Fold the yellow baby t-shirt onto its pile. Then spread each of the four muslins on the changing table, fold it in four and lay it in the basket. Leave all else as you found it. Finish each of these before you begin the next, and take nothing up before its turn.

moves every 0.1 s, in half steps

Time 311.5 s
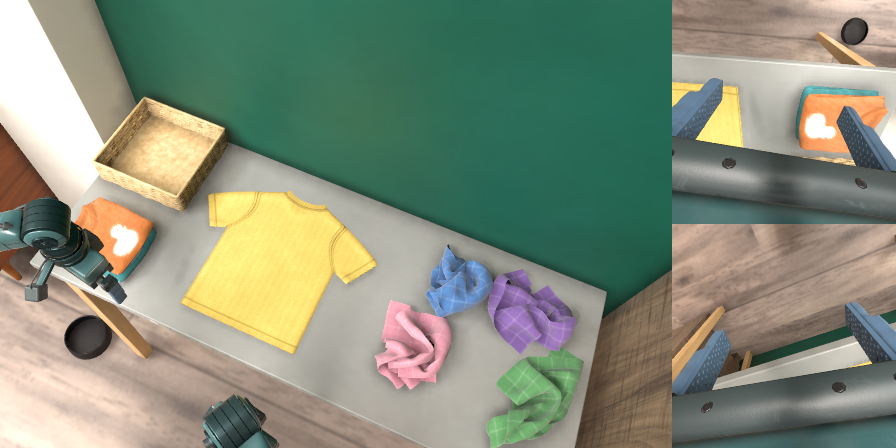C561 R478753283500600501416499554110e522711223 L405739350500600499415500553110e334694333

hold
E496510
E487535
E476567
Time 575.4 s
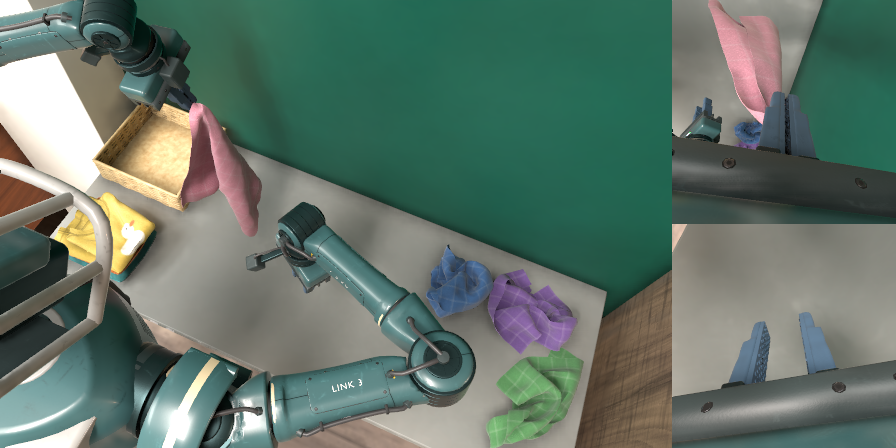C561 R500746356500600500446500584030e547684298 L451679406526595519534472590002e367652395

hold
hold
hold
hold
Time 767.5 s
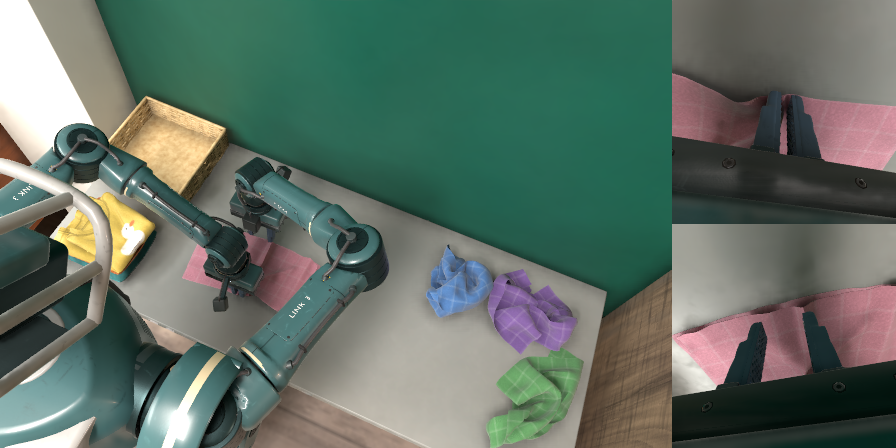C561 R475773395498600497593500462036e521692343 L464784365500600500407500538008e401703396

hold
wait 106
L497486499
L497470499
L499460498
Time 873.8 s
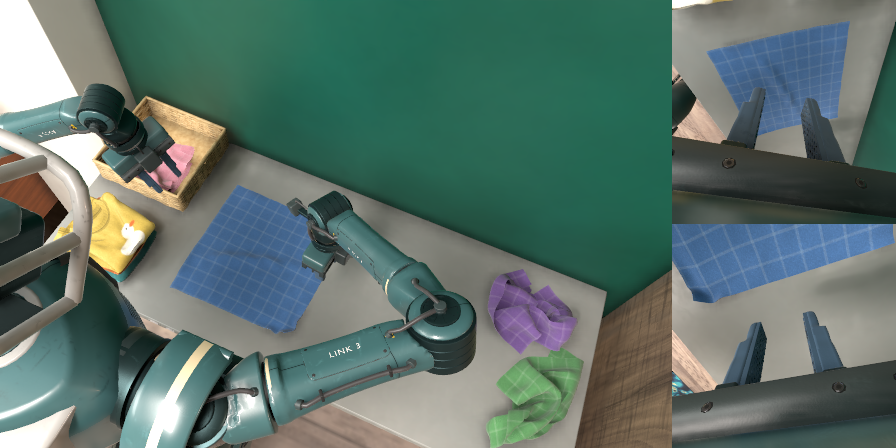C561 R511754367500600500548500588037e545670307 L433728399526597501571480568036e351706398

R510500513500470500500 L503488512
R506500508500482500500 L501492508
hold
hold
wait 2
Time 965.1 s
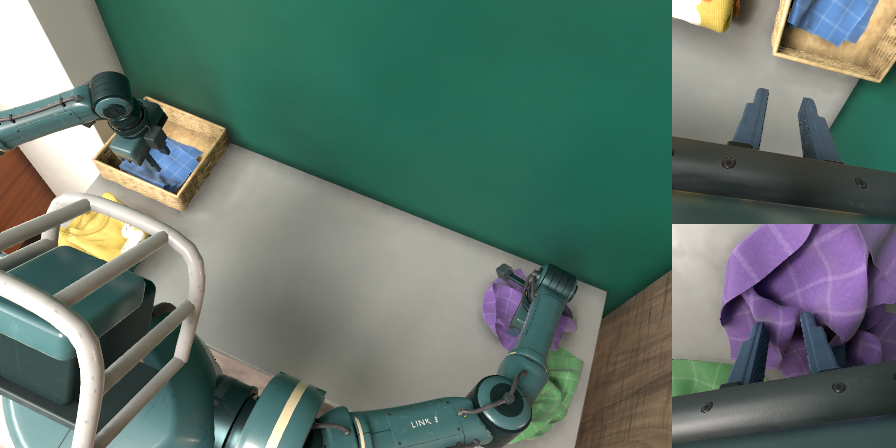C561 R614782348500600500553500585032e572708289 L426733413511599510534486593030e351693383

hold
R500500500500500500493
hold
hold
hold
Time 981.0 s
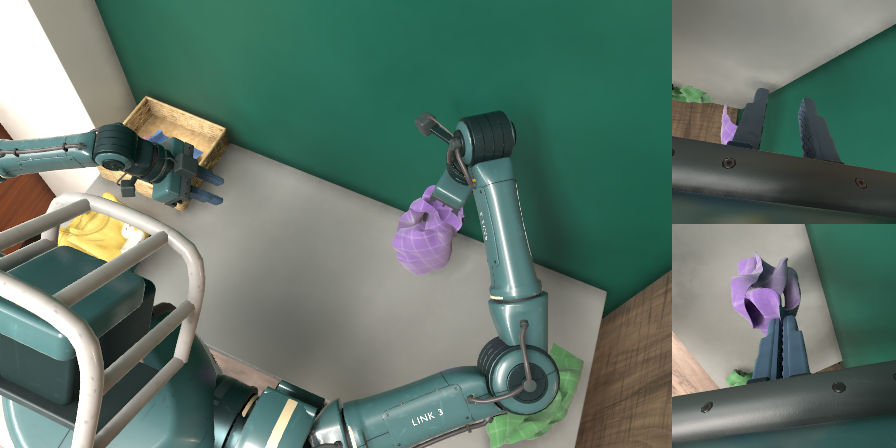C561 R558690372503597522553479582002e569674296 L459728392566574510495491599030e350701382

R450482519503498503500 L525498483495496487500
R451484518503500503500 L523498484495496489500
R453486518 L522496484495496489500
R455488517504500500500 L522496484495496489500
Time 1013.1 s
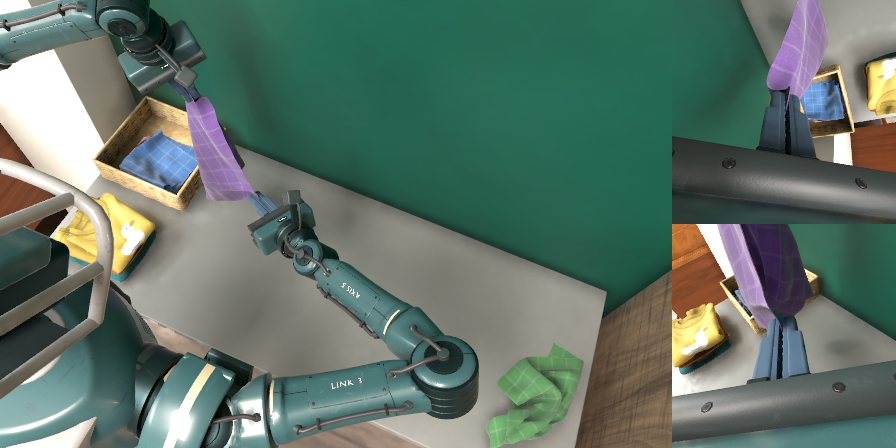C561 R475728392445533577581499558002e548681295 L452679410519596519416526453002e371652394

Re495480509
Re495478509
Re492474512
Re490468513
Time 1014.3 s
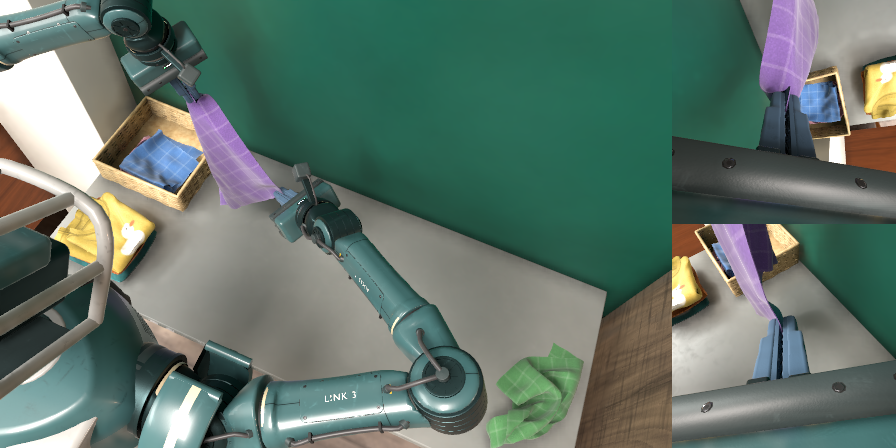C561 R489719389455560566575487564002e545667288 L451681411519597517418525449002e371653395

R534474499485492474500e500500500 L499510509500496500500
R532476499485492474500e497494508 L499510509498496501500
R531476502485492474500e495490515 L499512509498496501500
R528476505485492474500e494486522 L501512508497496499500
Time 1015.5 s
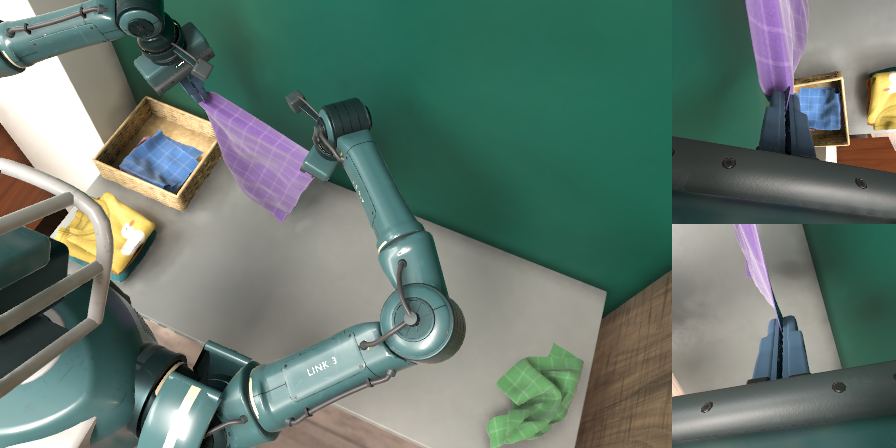C561 R507702395488594533549476584002e537655304 L452690420519597515424524440002e372658397

R525474522486490478500 L504518520499496498500
R523472525486488478500 L504518520498496496500
R521474524484488478500 L503518518497496497500
R513484516489494485500 L501512513
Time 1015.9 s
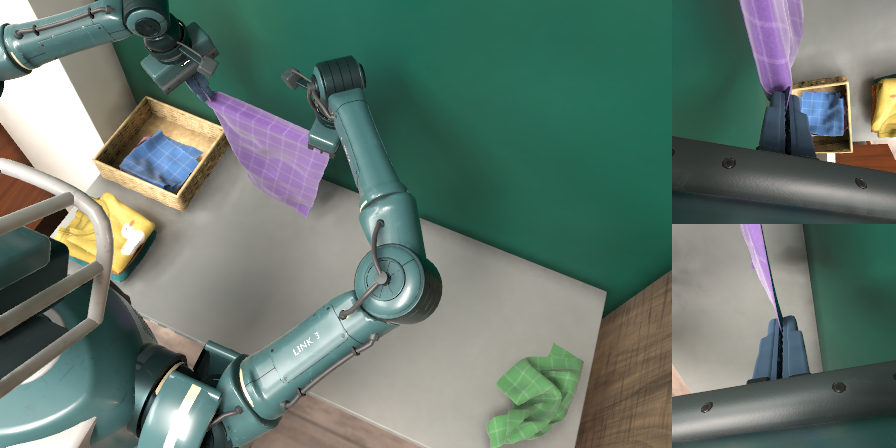C561 R511696400500597522538479590002e529650314 L453694424521597514426525438002e372661399

L500504506500498500500
R504500498
hold
hold
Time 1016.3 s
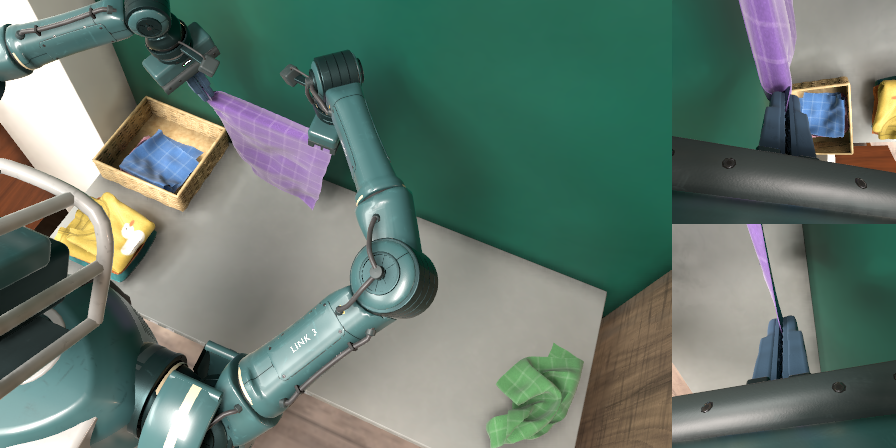C561 R512696400502598522537479590002e528649316 L454694424521597514426525438002e372661399

hold
hold
hold
hold
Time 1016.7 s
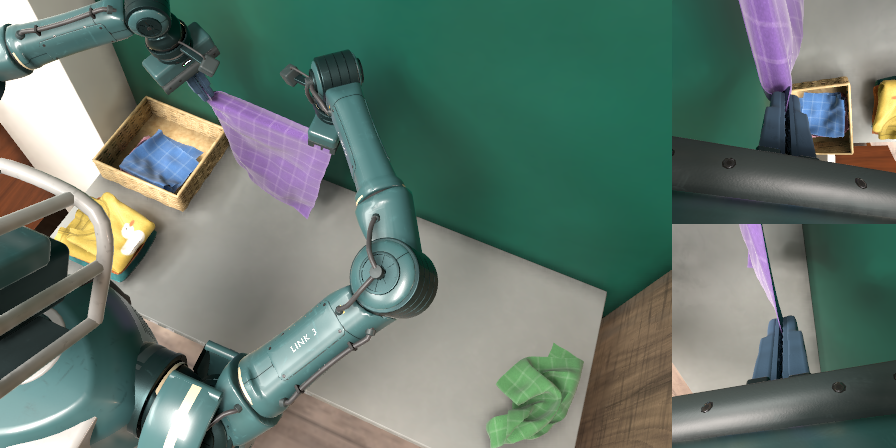C561 R512696400502598522537479590002e528649316 L454694424521597514426525438002e372661399

hold
hold
hold
hold
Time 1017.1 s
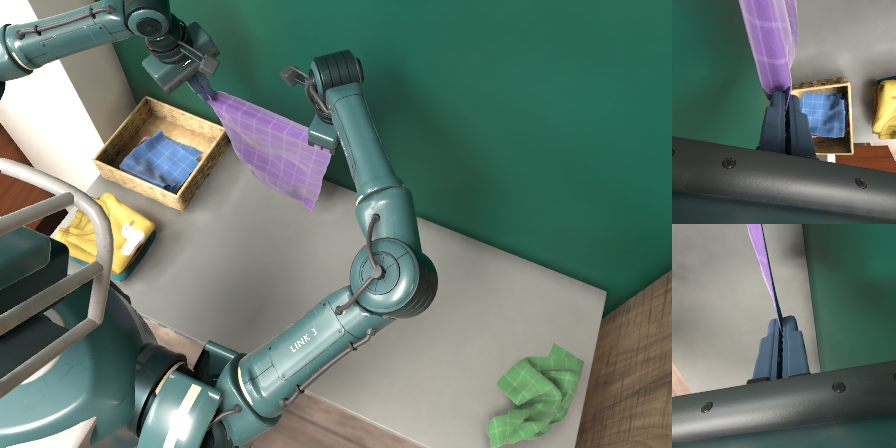C561 R512696400502598522537479590002e528649316 L454694424521597514426525438002e372661399

hold
hold
hold
hold
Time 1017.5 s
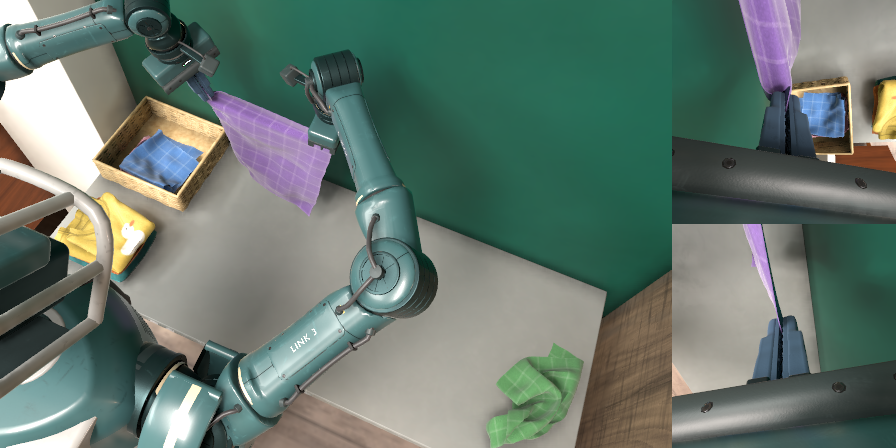C561 R512696400502598522537479590002e528649316 L454694424521597514426525438002e372661399

hold
hold
R511508521504500498500e494500511 L507510521501484497500
R520516542507500497500e489506524 L516522543500468496500
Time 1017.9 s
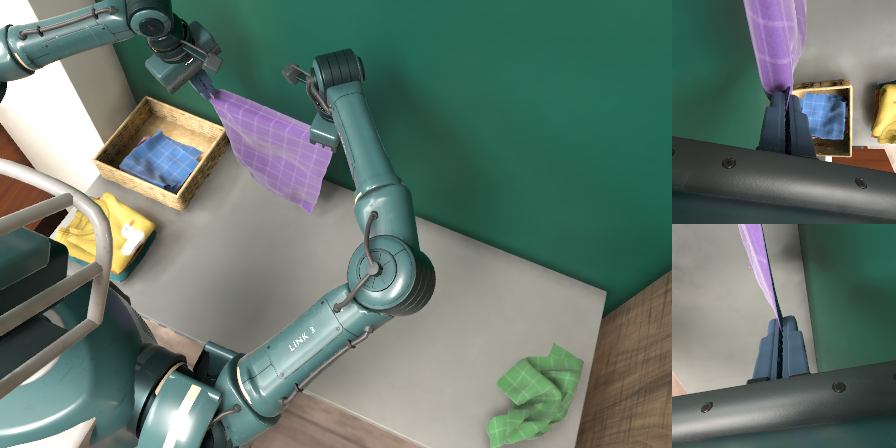C561 R513697403502597523537478590002e527649317 L455696427522596516431527432002e373662399

R520520548507500495500 L519528551500462494500
R519520544507500495500 L519528544501462493500
R516518537509502496500 L516524537501466493500e517504499
R516518532509502496500 L514524533501468493500
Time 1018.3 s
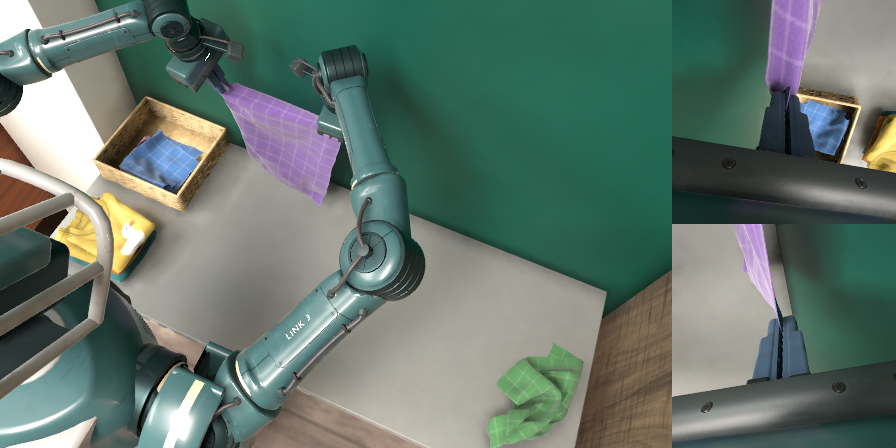C561 R516701412505596528537472589002e525652323 L459702436522595521453529417002e378664399

R514520529507500497500 L512524529501472493500
R511522526506500498500 L511526526501474493500
R509520520506500498500 L509524520501476493500
R507518517506500498500 L507524517500480494500
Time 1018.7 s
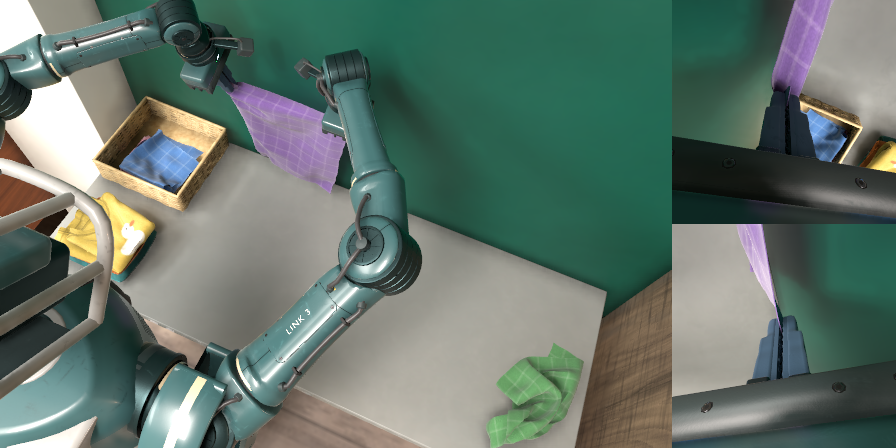C561 R519705418507594532536468587002e525655326 L461707441522594526471532410002e380666400

R505520513 L505524513500484496500
R504522509501500497500 L504524509501488497500
R502520506 L502524506501492497500
R501520502502500499500 L501524502499494498500
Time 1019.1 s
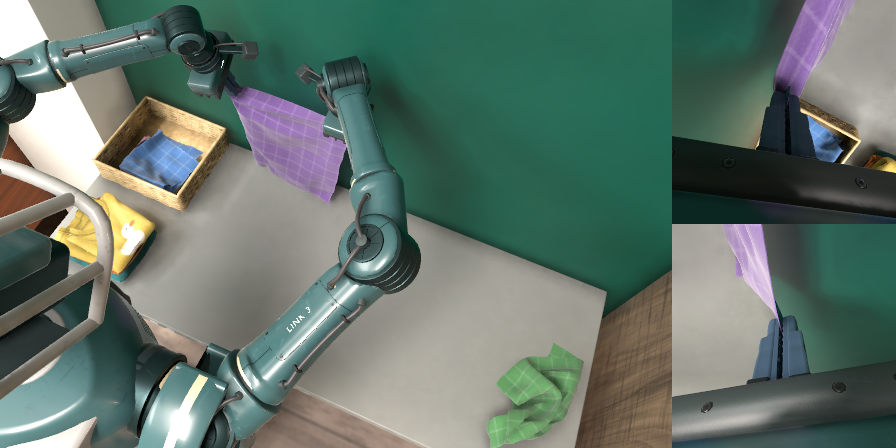C561 R519709419508594533536466587002e525657327 L462712443522593528479533408002e381669400

R498520496 L499522498
R496520491 L496522491
R493520483 L493520483
R491522478 L491522478
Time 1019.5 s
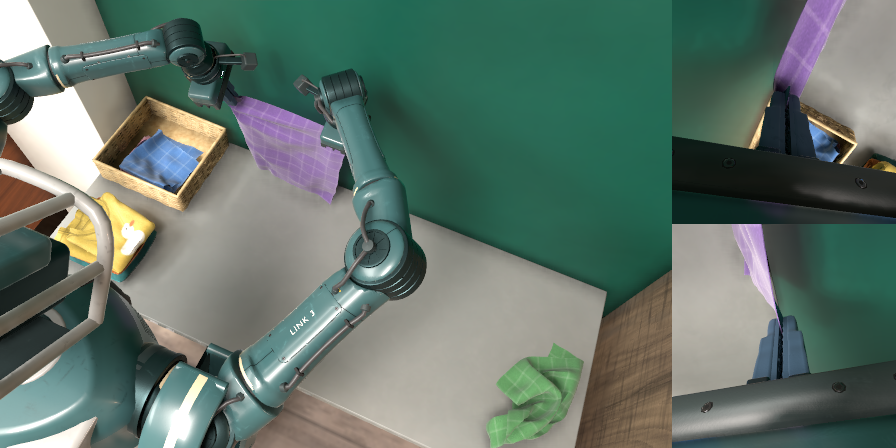C561 R518714417508594534536466587002e527658326 L461717440522593528480532408002e379671401

R491524473 L489524474e477498503
R489526470 L488526472
R487528469 L488526471
R487532469 L485532469500502500500
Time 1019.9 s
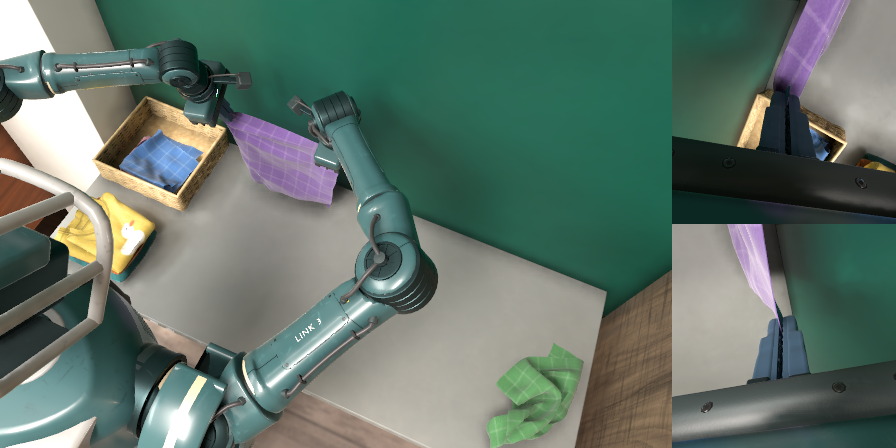C561 R516720411508594534536466587002e530657321 L458723434522593528480533408002e374671402

R486534467 L484534468501504502500
R484536463e521516478 L485538465
R486540461 L484540463499504503500
R484544457 L484542461499506503500
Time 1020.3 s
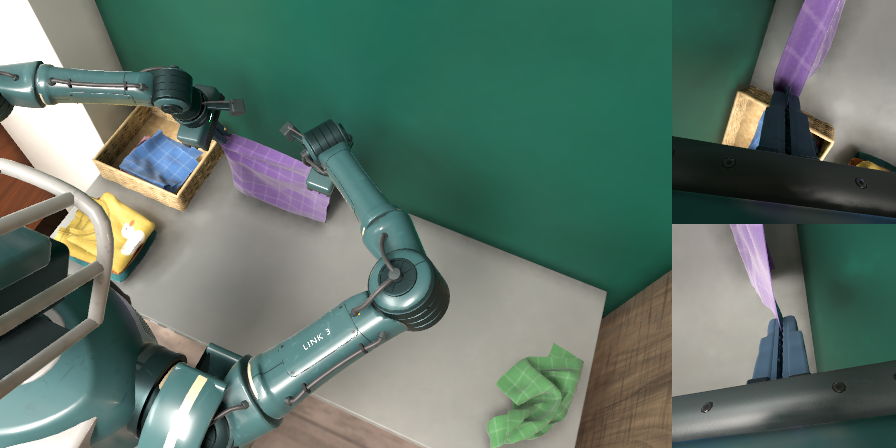C561 R512729402509594534536466587002e534660317 L455731426522594527476532408002e370674403

R481546454e523524477 L482544458501508502500e484508503
R480548452e525532476 L481548454502508504500e486508504
R481552449e521524478 L480550452500510504500e486512502
R477554447e521530478 L478554448500510504500
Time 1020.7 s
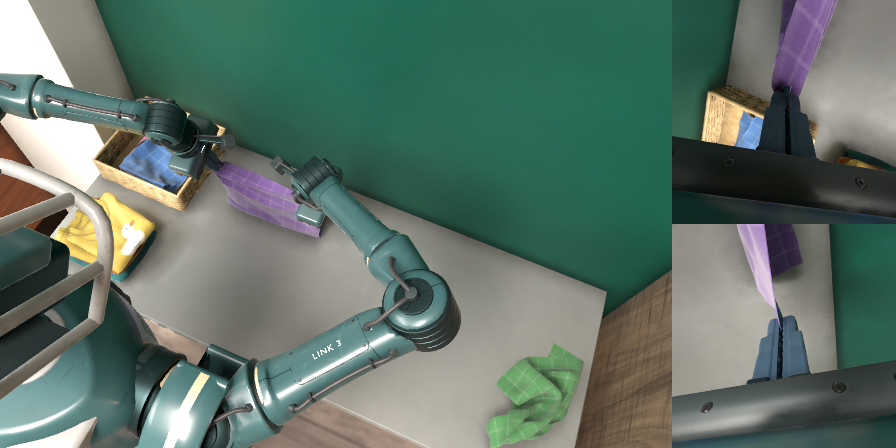C561 R508740392509594534536466587002e539665312 L451742416522594526469532411002e366676404

R476558443e523538477 L477556447500512504500e486546508
R479554446 L478552448500510504500e485586511
R486534467 L487534469499506503500e490570507
R495512489 L494512492
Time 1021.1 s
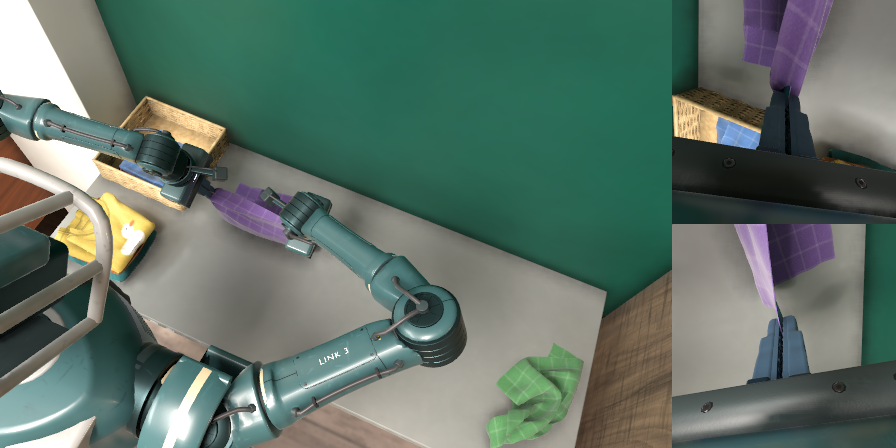C561 R504749383509594534536466587002e542671309 L448751407521594525463531413002e363689405

hold
hold
hold
hold
R491524478e512530488 L490524476502512504500
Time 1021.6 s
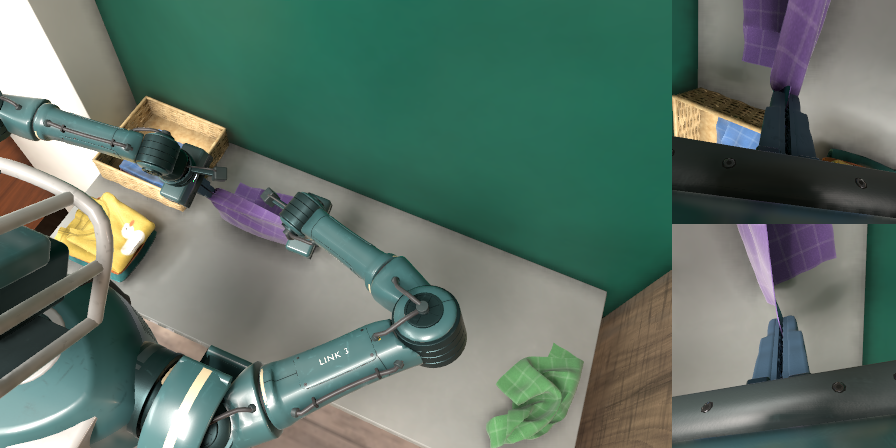C561 R504749383509594534536466587002e542671309 L447751407521595525462531413002e363689405

R481550456e519546483 L481548454503524507500
R479558446e515540485 L477556447504528509500
R479552450 L478552448504528509500
R480552452501500502500e511544485 L479550450501528508500
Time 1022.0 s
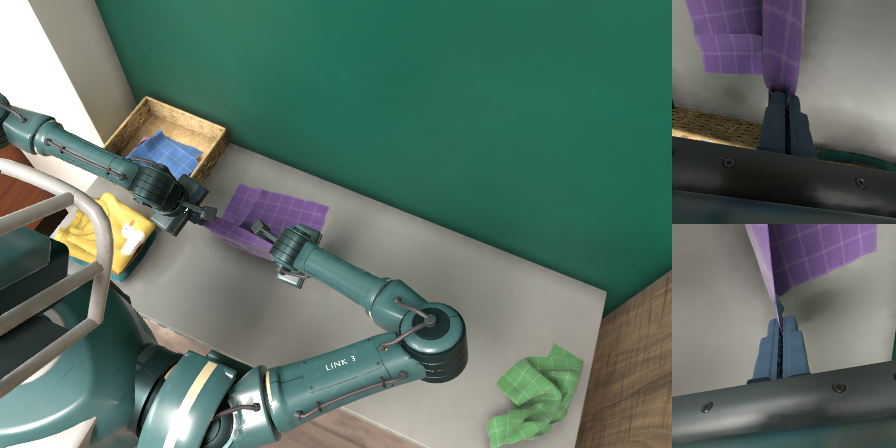C561 R500761372509594534536466587002e545679306 L443763395520595523443530424002e362694405

R481548454e511544485 L481546454501526508500
R483544455 L481544456501526508500
R485540459 L481540456503526507500
R486538461e504536490 L483536459500524506500
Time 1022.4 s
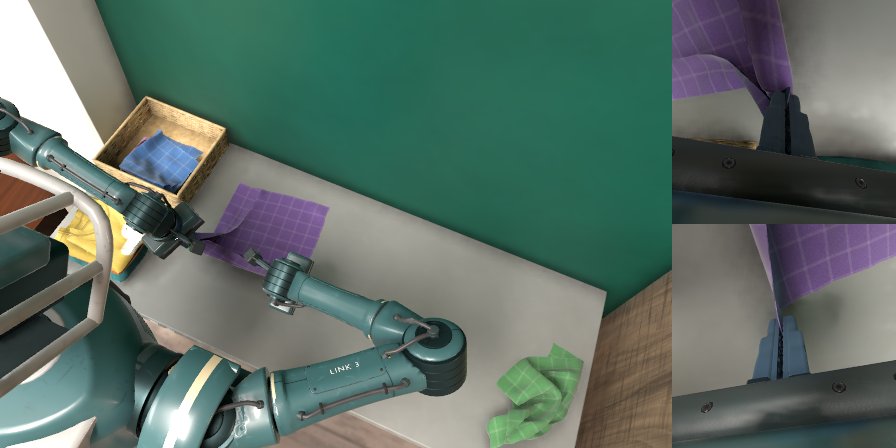C561 R496771362508594534536465586002e547688304 L439772385520596520427528437002e363698405

R484534463e507540486 L484534461500524506500
R485530465498498501500e503534488 L484532463501524508500e509510501
R486528467e501522493 L485528465501524508500e513504501
R489524470496500502500 L487524469500522506500
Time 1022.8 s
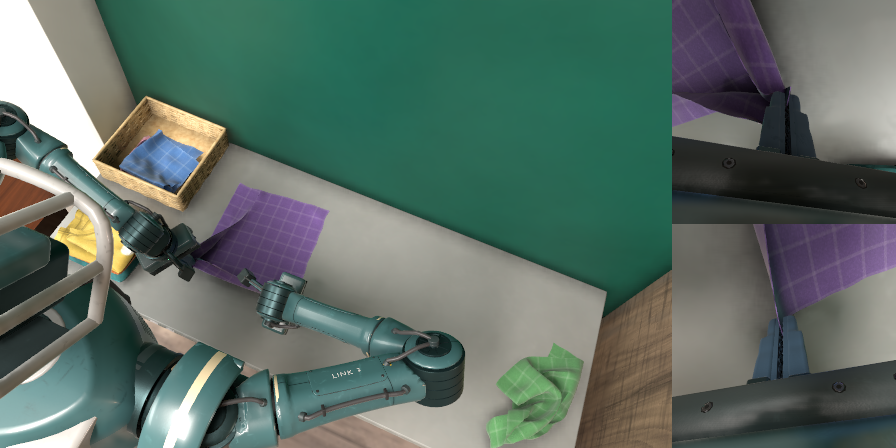C561 R493778355508594533536467587002e547695301 L436779377518597517416524451002e365700405

R491520473494500502500 L488522471500520504500
R493512483 L493512483499512503500
R498504494
L498500501
hold
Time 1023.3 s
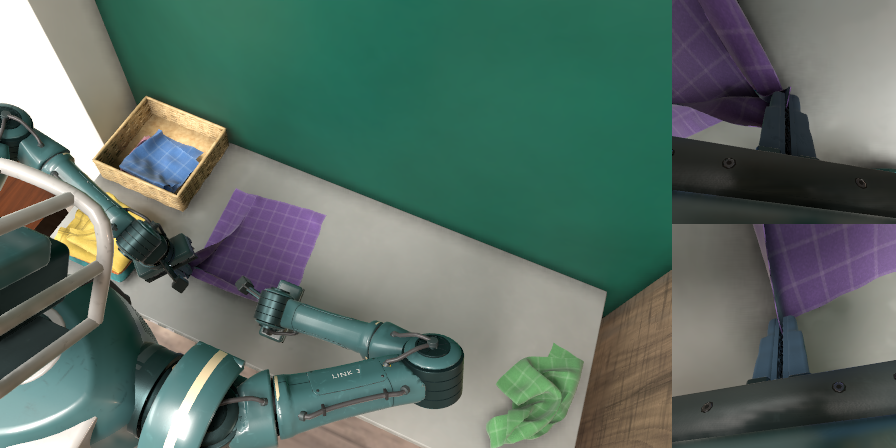C561 R492780352507595531536469588002e547696301 L434781374518597515412523458002e366702405

hold
L500500500501510502500
R500500500 L497498499502522506500
L497498499505530507500
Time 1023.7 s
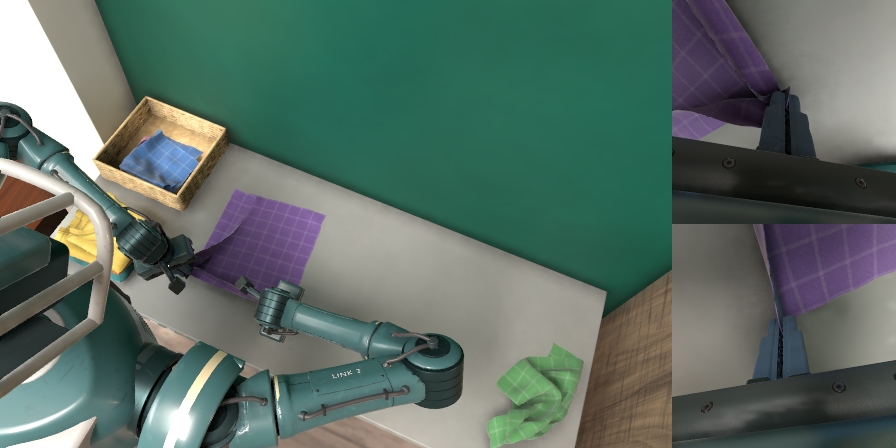C561 R492780352507595531536469588002e547696301 L434780374517597515408521467002e366701405

L497500497505532507500
L497500497502532506500e509480501
R499500498 L498498496502532506500
L498498496505534507500
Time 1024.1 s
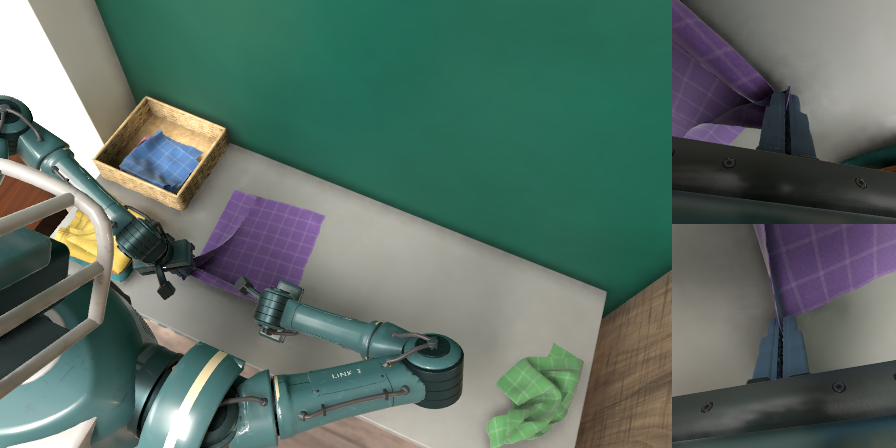C561 R492780352507595531536469588002e547696301 L434780374517598513402518492002e368697405

L497500497505534507500
L497500499502532506500
L497498499502532506500
L497498499504532505500
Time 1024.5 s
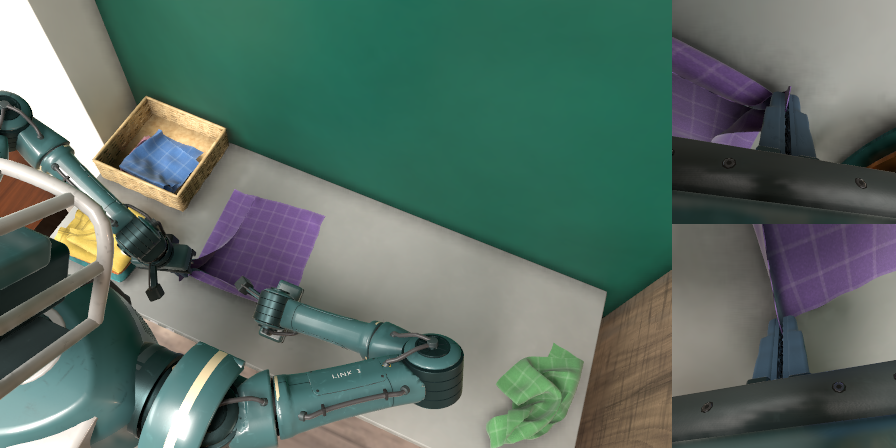C561 R492780352507595531536469588002e547696301 L433780373516598512402514517002e369694405

L497500497504532505500e507482501
R499500498 L497500497502532506500
L497498497502532506500
L499498498504532505500
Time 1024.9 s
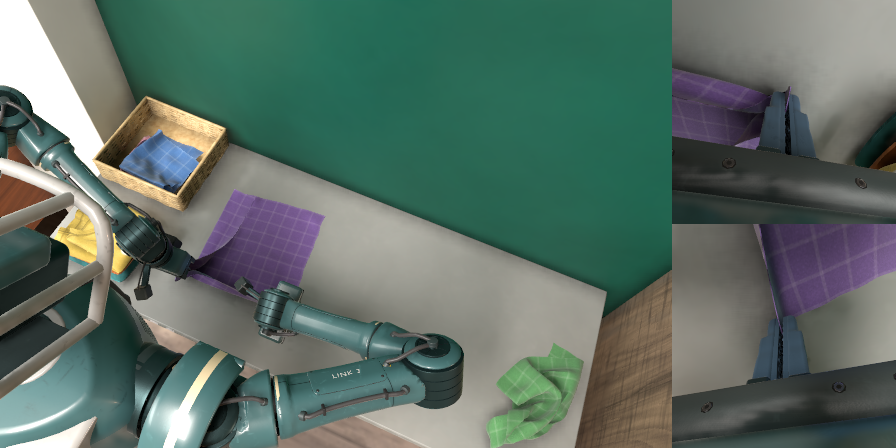C561 R492780352507595531536469588002e547696301 L433780373515598510409510540002e370691405

L499498498503532503500
L497500497502532504500e506478500
L497500497502532506500
R499500498 L497498499504534505500
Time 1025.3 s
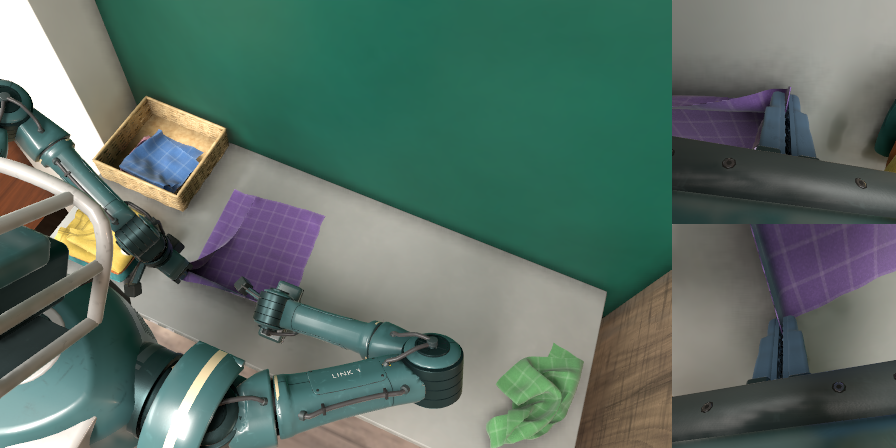C561 R492780352507595531536469588002e547696301 L432780372514599508421506561002e372687405

L497500497503534503500
L497500497503532503500
L499498498502532504500
L499498498502532504500
